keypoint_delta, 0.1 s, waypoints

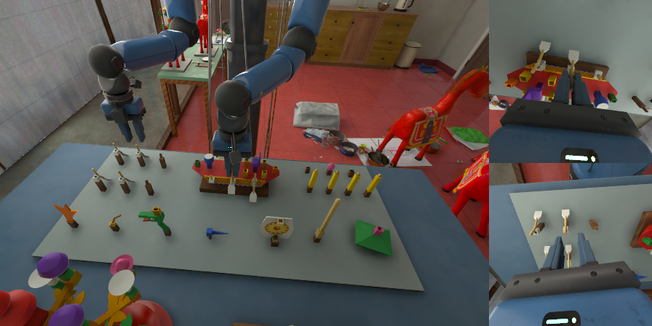R -323 423 546, 1 100 0, 100 -1 6, 28. L -16 449 435, 1 100 0, -100 1 7, 11. Base. Camera 560, 3 69 72, 100 -4 0

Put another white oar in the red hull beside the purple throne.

R492512504499500497499501485 L501503499503500500494501501 B499501500
